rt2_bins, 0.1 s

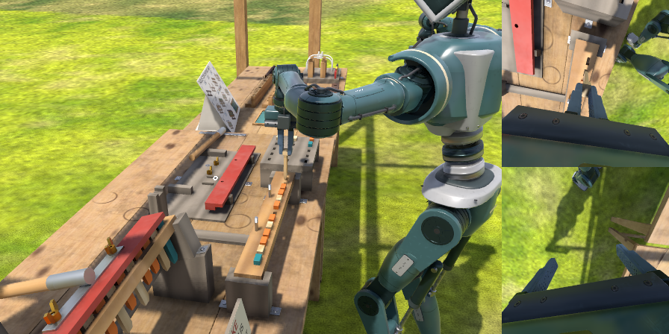R 266 -381 266, -1 0 -100, 64 77 -1, 110. L 329 348 204, 1 0 -100, -87 -50 -1, 13. Base. Camera -401 1260 703, 62 -66 -43, -73 -68 -3

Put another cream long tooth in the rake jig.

0 128 128 128 128 128 128 0 128 128 128 128 128 128 237 128 128 128
